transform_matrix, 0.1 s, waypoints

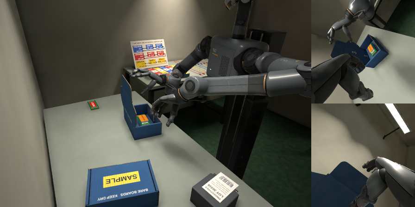R 564 -35 269, 90 12 -42, 41 6 91, 96, tips 17 -13 121, 29 106 123, 6 107 125, -18 107 121. L 489 202 194, 40 13 -91, -30 95 0, 66, tips 17 -6 124, 27 -88 125, 6 -88 125, -16 -88 121. Base. Camera 702 890 644, -22 -86 -46, -97 23 3
right matrix: -0.137 0.415 0.900 0.564 0.991 0.063 0.121 -0.035 -0.007 0.908 -0.419 0.269; gripper: 0.096; thumb: 0.017 -0.013 0.121; index: 0.029 0.106 0.123; middle: 0.006 0.107 0.125; ring: -0.018 0.107 0.121
left matrix: -0.866 -0.301 0.399 0.489 -0.274 0.954 0.126 0.202 -0.418 0.000 -0.908 0.194; gripper: 0.066; thumb: 0.017 -0.006 0.124; index: 0.027 -0.088 0.125; middle: 0.006 -0.088 0.125; ring: -0.016 -0.088 0.121
base: 0.000 0.000 0.000

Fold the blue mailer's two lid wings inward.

right matrix: -0.144 0.356 0.923 0.584 0.990 0.060 0.131 -0.028 -0.008 0.933 -0.361 0.267; index: 0.029 0.106 0.124
left matrix: -0.865 -0.304 0.399 0.489 -0.277 0.953 0.125 0.202 -0.418 -0.003 -0.908 0.194; gripper: 0.065; thumb: 0.017 -0.005 0.124; index: 0.028 -0.088 0.125; ring: -0.017 -0.088 0.121
